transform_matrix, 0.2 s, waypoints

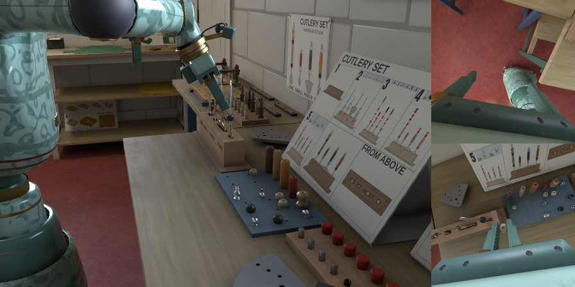R 535 -224 170, 46 -4 -89, -9 -100 0, 17. L 387 317 190, 0 0 -100, 0 -100 0, 110. Base. Camera 295 -1134 402, 22 92 -33, 97 -24 -1
right matrix: 0.883 -0.089 0.460 0.535 -0.079 -0.996 -0.041 -0.224 0.462 0.000 -0.887 0.170; gripper: 0.017
left matrix: 1.000 0.001 -0.001 0.387 0.001 -1.000 0.001 0.317 -0.001 -0.001 -1.000 0.190; gripper: 0.110
base: 0.000 0.000 0.000

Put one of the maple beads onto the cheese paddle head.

right matrix: 0.886 -0.056 0.460 0.536 -0.050 -0.998 -0.025 -0.178 0.461 -0.001 -0.887 0.199; gripper: 0.000
left matrix: 1.000 0.001 0.000 0.387 0.001 -1.000 0.000 0.317 0.000 0.000 -1.000 0.190
